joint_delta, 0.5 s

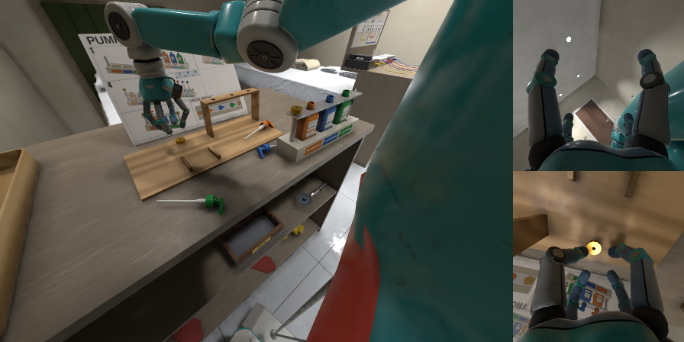R joints 58 24 -31 49 45 -94 -26, 595 -268 850, 0 -1 -100, 69 72 -1, 42, tips 0 -28 123, 27 0 123, 0 28 123, -27 0 123. L joints 44 -9 4 119 -41 74 -114, 229 105 1356, -71 -41 57, -59 79 -17, 126, tips 0 73 123, 73 0 123, 0 -73 123, -73 0 123. Torso joints 472. Base. Head -52 41. Camera 129 -66 1073, 46 -59 -66, -78 -62 0

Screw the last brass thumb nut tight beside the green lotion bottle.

R493496498484498517491493t500502499i496500499m500497499r504500499 L497499499499500502498500 B500500500 E501500
